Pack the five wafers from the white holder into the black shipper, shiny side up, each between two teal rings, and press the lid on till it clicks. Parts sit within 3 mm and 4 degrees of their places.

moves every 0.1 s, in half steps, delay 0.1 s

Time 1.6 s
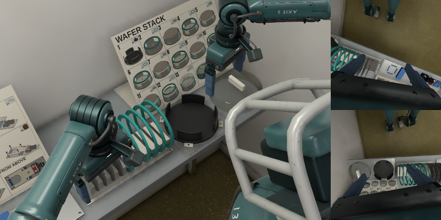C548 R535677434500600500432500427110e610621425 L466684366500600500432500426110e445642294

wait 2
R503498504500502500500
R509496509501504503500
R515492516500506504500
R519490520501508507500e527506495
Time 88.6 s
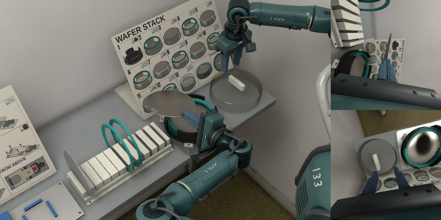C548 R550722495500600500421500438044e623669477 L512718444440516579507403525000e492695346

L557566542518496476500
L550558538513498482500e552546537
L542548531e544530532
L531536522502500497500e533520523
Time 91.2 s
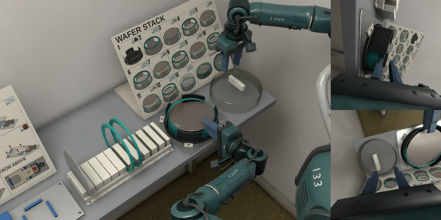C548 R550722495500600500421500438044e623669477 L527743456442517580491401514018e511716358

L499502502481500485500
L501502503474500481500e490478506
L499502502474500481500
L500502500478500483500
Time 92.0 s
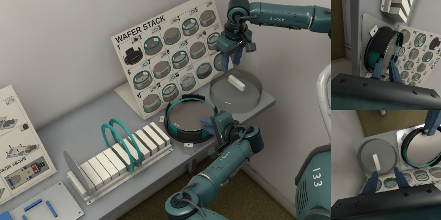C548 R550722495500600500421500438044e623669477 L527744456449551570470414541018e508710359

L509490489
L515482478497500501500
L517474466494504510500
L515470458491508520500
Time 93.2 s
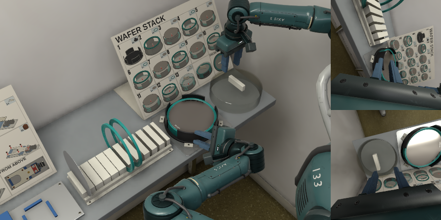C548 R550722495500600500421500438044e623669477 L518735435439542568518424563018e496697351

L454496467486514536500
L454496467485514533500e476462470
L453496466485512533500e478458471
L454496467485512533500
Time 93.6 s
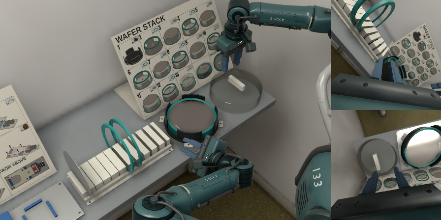C548 R550722495500600500421500438044e623669477 L508734428437533570542439567018e490689345

L456496468484512535500
L456496468486512536500
L454496467487512534500
L454496467485512533500e480490447
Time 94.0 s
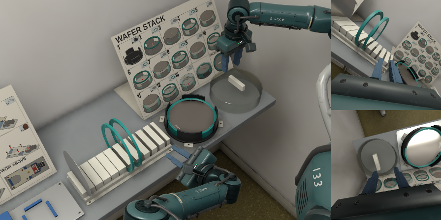C548 R550722495500600500421500438044e623669477 L498734420436524573562461568018e487682338

L456496468485512533500e479510432
L456498468485512533500e482516427
L459498472486512531500e487510435
L461498480487510530500e492506449
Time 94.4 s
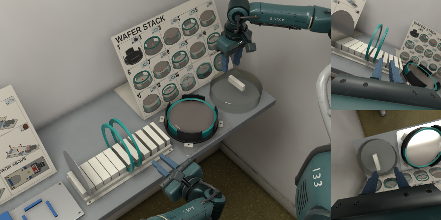C548 R550722495500600500421500438044e624669477 L489733413438516576575485564018e483682325

L458500497491508523500e495508460
L457502514495506513500e499514474
L465504524e501520487
L476504525e502516501
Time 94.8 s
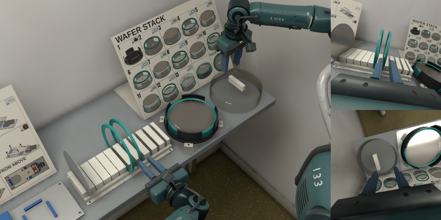C548 R550722495500600500421500438044e624668477 L480733414440512579579500561018e482684317

L486504520500500500500
L489502515
hold
hold
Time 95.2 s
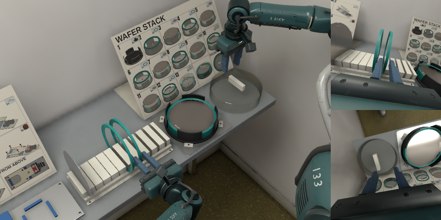C548 R550722495500600500421500438044e624669477 L477734418440512579580500561018e482687318

L500500500
hold
L500500500500500500482
hold
hold
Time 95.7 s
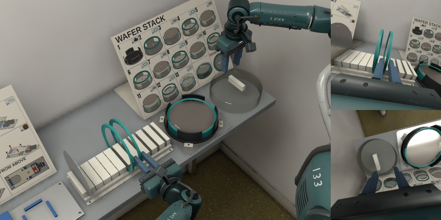C548 R550722495500600500421500438044e623669477 L477734418440512579580500561009e482686318

hold
L500498500
L500488500
L500472500500498500500
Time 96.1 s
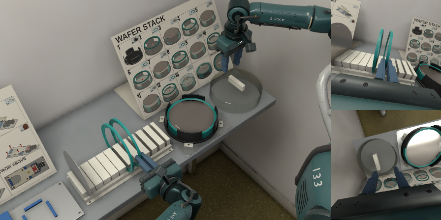C548 R550722495500600500421500438044e623669477 L477733418440512579580500561006e482686318

L500446500
L499422502
Re500500500 L499406502e497440482
L500400500503500499500e499434481
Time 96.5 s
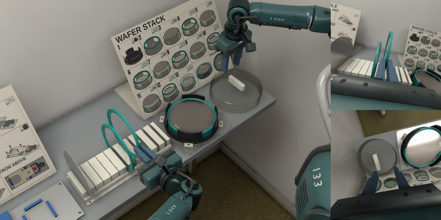C548 R550722495500600500421500438044e623669477 L477720418439512578579500561006e481680315

L502402501508498491500e501448478
L504416505515498481500e502466480
L518446513521496475500
L534474522523496472500
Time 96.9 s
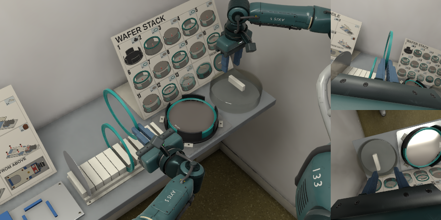C548 R550722495500600500421500438044e623669477 L478701418440512579578487562006e481669311

L543504529524496470500
L545522530524496470500
L545532530523496472500
L544532528523496472500
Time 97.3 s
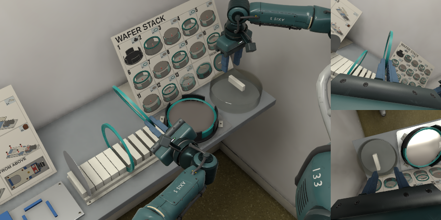C548 R550722495500600500421500438044e623669477 L487702425440512579570460559006e482674318

L544532528523496472500
L544532528523496472500e513548545
L543532529523498472500e515546541
L545532530522498469500e520550541
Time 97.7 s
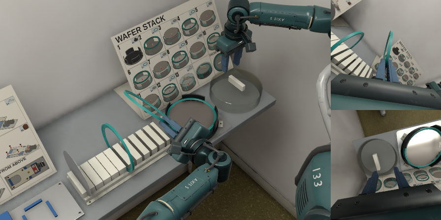C548 R550722495500600500421500438044e623669477 L496709431440511579557436552006e484685329

L544534528522496469500e524556539
L544534528523496472500e528556539
L543534529523496472500e529550538
L543534529523496472500
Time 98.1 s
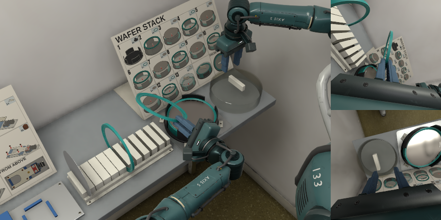C548 R550722495500600500421500438044e623669477 L506717437440511579539418541006e489697337

L543534529521496471500
L542534531521498471500
L540534530523498472500
L541536528523496472500
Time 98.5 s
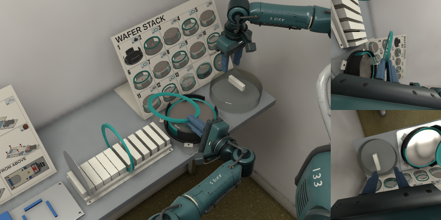C548 R550722495500600500421500438044e623669477 L515724444440510580519405526006e496708344

L541534528523496472500
L539534529519498474500
L537534528514498480500e539526525
L534530524510498487500
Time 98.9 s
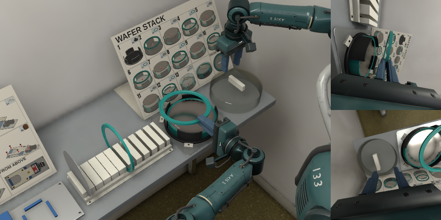C548 R550722495500600500421500438044e623669477 L523732450440510579499401511006e506718350

L528522519506500494500
L516514512
L508508507
hold
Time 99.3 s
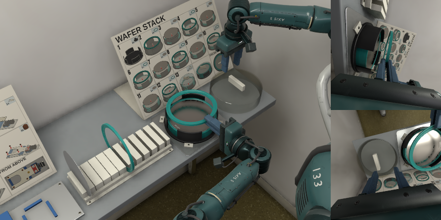C548 R550722495500600500421500438044e623669477 L528736454440509580494400507006e512721354

L500500500
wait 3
L498508499
L498518499
L498528499
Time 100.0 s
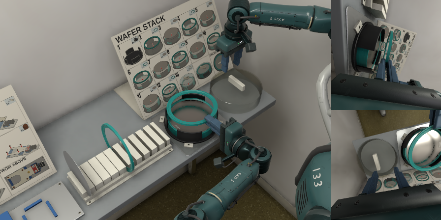C548 R550722495500600500421500438044e623669477 L528736454440509580494400508006e512722354

L500532500
L500526500
L502516501
L500508500
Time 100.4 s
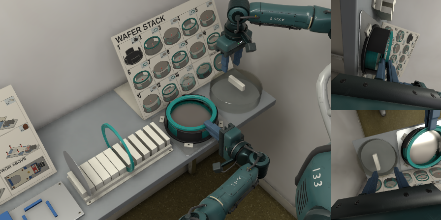C548 R550722495500600500421500438044e623669477 L528742454440509580495400508006e514724353

L500502500
hold
hold
hold
L500500500500498500510
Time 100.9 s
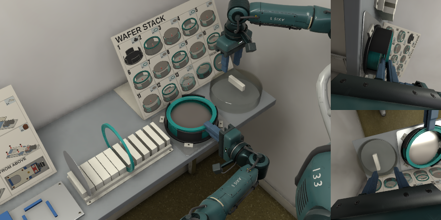C548 R550722495500600500421500438044e623669477 L528743454440510580494400508006e514724353

L500500500500500500507
hold
hold
L501500498
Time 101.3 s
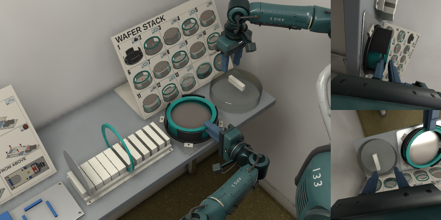C548 R550722495500600500421500438044e623669477 L528743454440510580494400508013e514724353

L508500491
L512498479
L511498465e489502487
L503496455495500504500
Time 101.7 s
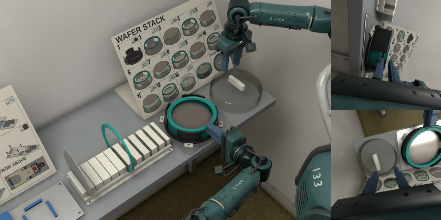C548 R550722495500600500421500438044e623669477 L530743451440510580494400508013e514725352

L476494449488502514500
L448494447482502524500
L432494445479502529500e439464453
L431494447478504531500
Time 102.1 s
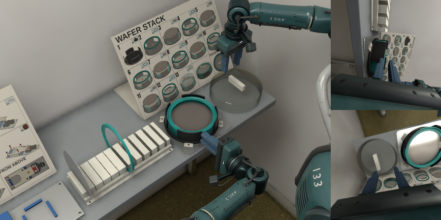C548 R550722495500600500421500438044e624669477 L523742440440510579507402518013e506723345

L432492449478504531500
L432492449476504530500
L432492449476504530500e455450446
L432492449477504528500e459448447
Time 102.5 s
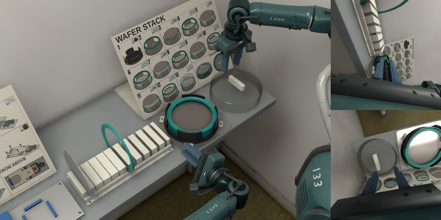C548 R550722495500600500421500438044e624669477 L508740428440511580530411534013e494714333

L432494449477504528500e465450445
L430494448479502529500e470452444
L430492448478504531500
L432492449476504530500
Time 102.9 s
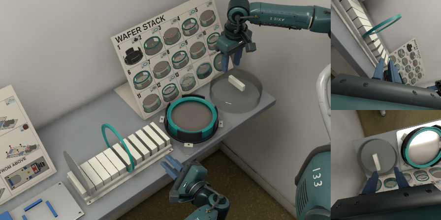C548 R550722495500600500421500438044e624669477 L493739417440511579549426547013e486702321

L433494448476504530500
L433494448479504529500
L432494449479504529500e493456440
L430492448476504530500e499464437
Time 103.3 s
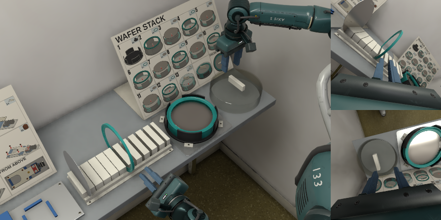C548 R550722495500600500421500438044e624669477 L479737406440511579565448556013e483693307

L432492449476502530500e506480430
L432494449477502528500e511488428
L430494448479504529500e514486432
L434494450479504529500e514486443
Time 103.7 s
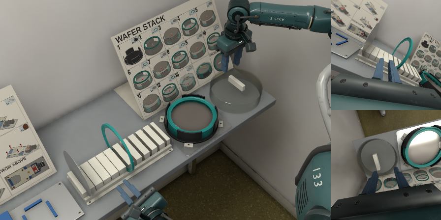C548 R550722495500600500421500438044e624669477 L464736394439512579575475562013e484687292

L436494459480504527500e511486460
L440494472483504522500e509490473
L448500498488502514500e503506495
L459504520494500506500
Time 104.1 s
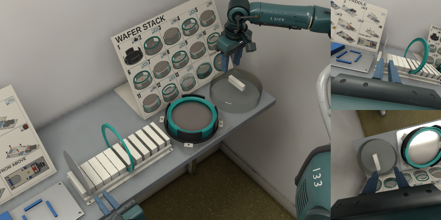C548 R550722495500600500421500438044e624669477 L450735387439512579579498561013e486684283

L470506529
L478504526
L486504520
L490502513
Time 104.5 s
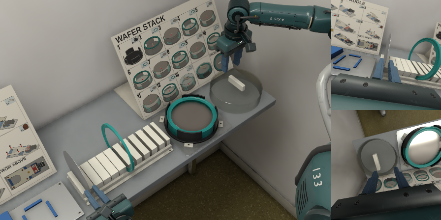C548 R550722495500600500421500438044e623669477 L444736393439512579579500561013e485686287

hold
L499500502
hold
hold
L500500500500500500487
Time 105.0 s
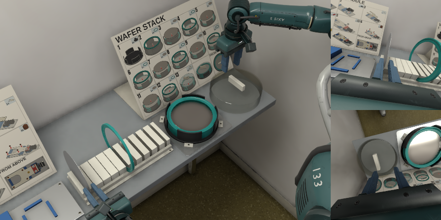C548 R550722495500600500421500438044e623669477 L443736394439512578579500561013e484687289

hold
hold
hold
L500494500
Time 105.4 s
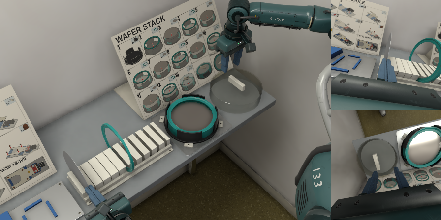C548 R550722495500600500421500438044e623669477 L443736394439512578579500561000e484687289

L500482500500502500500
L500458500
L500432500
L499410502e504454477
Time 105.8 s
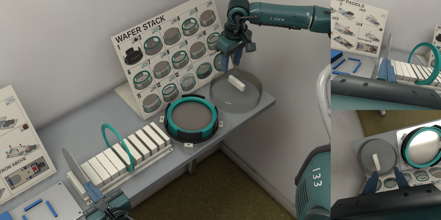C548 R550722495500600500421500438044e623669477 L443730393440512579579500561000e485685287

Re500500500 L499398502e507448476
Re500500500 L498396499501500498500e510450475
L498394499504500498500e511450476
L502394504508498491500e511452481
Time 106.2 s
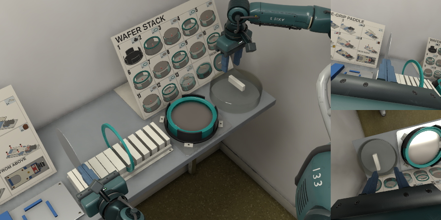C548 R550722495500600500421500438044e623669477 L443708393440512579579499561000e486674282

L508394509514496480500e509454492
L524402518519496474500
L542418531520494473500
L560444544521494471500
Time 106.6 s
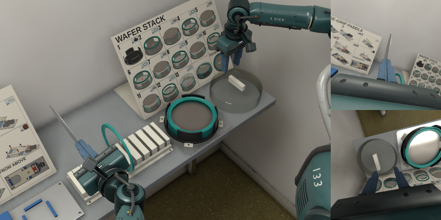C548 R550722495500600500421500438044e623669477 L447686396440512579576480562000e488664279

L575480555521494471500
L582512559522494469500
L581530560522496469500e478510578
L580538558523496472500e481514581
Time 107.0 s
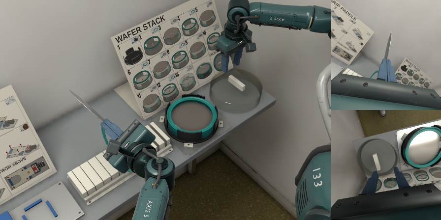C548 R550722495500600500421500438044e623669477 L463683408439514578566454559000e485661290

L578544557523496472500
L578546557521496471500
L578544557521494471500
L578546557522494469500
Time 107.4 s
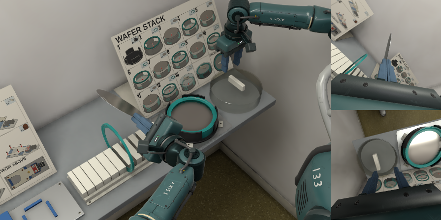C548 R550722495500600500421500438044e623669477 L480693420440514578551432552000e482666309

L578548557522496469500e509550593
Re500502500 L575550555521496471500e517554591
L573552554521496471500e525562586
L572558551521496471500e534568582
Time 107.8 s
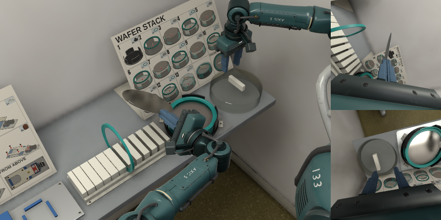C548 R550722495500600500421500438044e623669477 L496703433440515578532414541000e483678329

L571562550521496471500
L569566549521496471500
L564568549522494469500
L563568548521496471500
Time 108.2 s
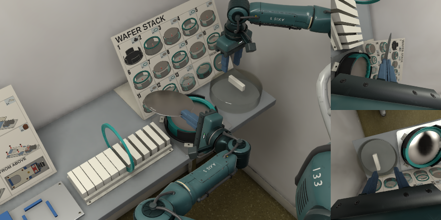C548 R550722495500600500421500438044e623669477 L511717444440516579510404526000e492694345

L558566543518496476500e555560545
L552560537514498480500e551546539
L543548529510498487500
L530536520
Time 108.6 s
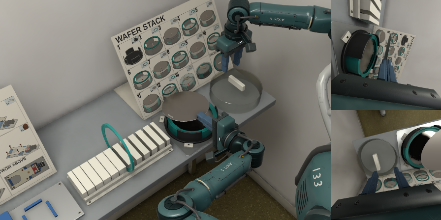C548 R550722495500600500421500438044e623669477 L523731453441516579492401514000e503707355

L520522514501500498500
L509512508
L505504503
hold
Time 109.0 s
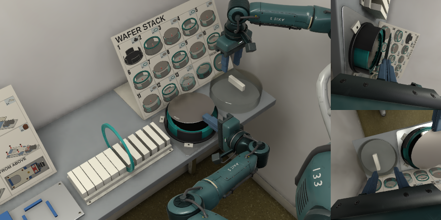C548 R550722495500600500421500438044e623669477 L527735455440516579490401512000e509712359

hold
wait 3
L498500499
hold
hold
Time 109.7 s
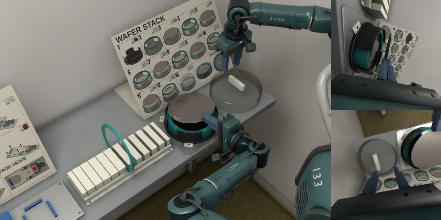C548 R550722495500600500421500438044e623669477 L527735455440516579491401513000e509712359

hold
L502506501500502500500
L502514501
L500524500500502500500
L503528499500502500500
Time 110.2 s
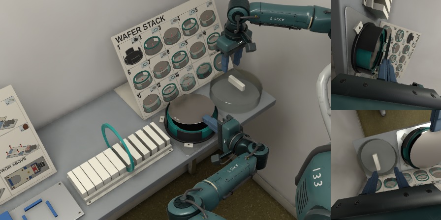C548 R550722495500600500421500438044e623669477 L527737456441516579491401513000e509712358

L501524498500502500500
L500514500
hold
L502502501
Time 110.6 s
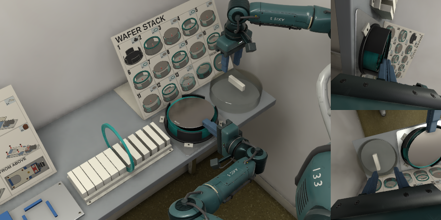C548 R550722495500600500421500438044e623669477 L527741455442516580491401513000e510714357

hold
hold
L498500499500500500518
hold
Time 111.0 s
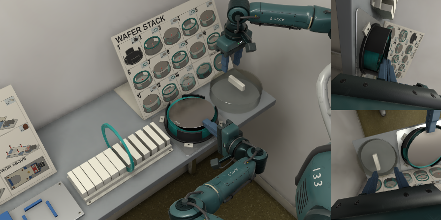C548 R550722495500600500421500438044e623669477 L527742456442516580491401513000e510714358

hold
hold
hold
L500500500495500497500
